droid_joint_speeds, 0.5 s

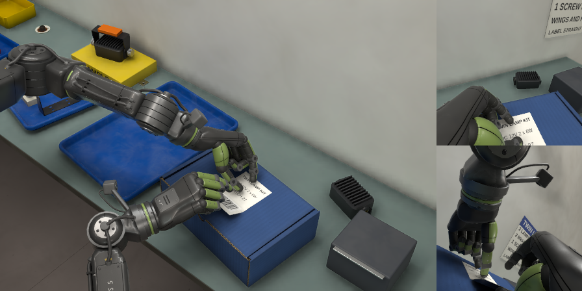R joints 30 3 -66 103 -61 -76 73, 517 51 116, 85 -3 -52, 52 -7 85, 18, tips 15 22 124, 15 66 126, 6 44 69, -10 41 61, -22 41 55. L joints 72 42 -80 102 42 -51 98, 584 80 97, 16 -59 -79, -97 -25 -1, 11, tips 16 -29 124, 15 -65 125, 6 -43 75, -10 -40 66, -21 -39 59. Torso joints 357. Base. Camera 185 -591 913, 33 65 -68, 89 -45 1

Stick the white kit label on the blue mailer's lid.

[0.00, 0.00, 0.00, 0.02, 0.00, -0.01, -0.02, 0.86, 0.001, 0.006, 0.002, 0.001, -0.003, -0.001, 0.000, 0.000, 0.006, 0.000, 0.000, 0.005, 0.002, -0.002, 0.006, 0.00, 0.00, 0.00, 0.00, 0.00, 0.00, 0.00, 0.87, 0.000, 0.000, 0.000, 0.000, 0.000, 0.000, 0.000, 0.000, 0.000, 0.000, 0.000, 0.000, 0.000, 0.000, 0.000, 0.000, 0.000, 0.000, 0.000]
